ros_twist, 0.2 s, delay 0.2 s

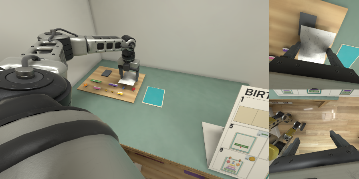R 319 -271 1037, 0 0 -100, 71 -71 0, 100. L 424 491 905, 0 0 -100, 52 -86 0, 85. Base. Head 49 44. Camera 94 62 1324, 47 55 -69, 75 -66 0

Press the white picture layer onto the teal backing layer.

right_twist: {linear: {x: 0.000, y: 0.000, z: 0.000}, angular: {x: 0.00, y: 0.00, z: 0.00}}
right_gripper: {position: 0.100}
left_twist: {linear: {x: 0.057, y: -0.219, z: -0.003}, angular: {x: 0.00, y: 0.00, z: 0.00}}
left_gripper: {position: 0.085}
cmd_vel: {linear: {x: 0.000, y: 0.000}, angular: {z: 0.00}}
head: {pan: 0.00, tilt: 0.00}
